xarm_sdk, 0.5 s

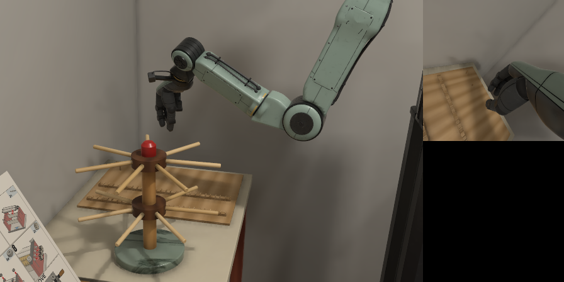R 603 -161 213, -1 -1 -100, 52 -85 0, 20, tips 19 36 149, 31 76 150, 8 75 150, -13 48 79. Camera 246 1213 712, 15 -92 -36, -98 -17 3
arm.set_servo_cartesian([603.2, -161.4, 212.5, 179.8, 0.5, 31.4])
arm.set_gripper_position(151)
arm.move_thumb(19.1, 36.1, 148.5)
arm.move_index(30.6, 76.0, 150.2)
arm.move_middle(7.7, 75.3, 150.1)
arm.move_ring(-13.4, 48.5, 79.3)

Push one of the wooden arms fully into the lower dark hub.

arm.set_servo_cartesian([604.0, -163.3, 212.7, 180.2, -0.1, 30.4])
arm.set_gripper_position(152)
arm.move_thumb(19.1, 36.2, 148.5)
arm.move_index(30.6, 76.1, 150.2)
arm.move_middle(7.7, 75.4, 150.1)
arm.move_ring(-13.4, 48.5, 79.4)
